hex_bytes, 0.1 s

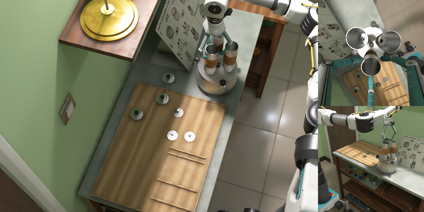R 147 1473 1031, 0 100 -1, 25 -1 -97, 61, tips 0 -37 199, 32 18 199, -32 18 199. Base. Camera 1747, -4 88 47, 100 4 0

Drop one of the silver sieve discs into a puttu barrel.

7FD7FE7E3800800800A2E8008008008008008007F580280C800800800
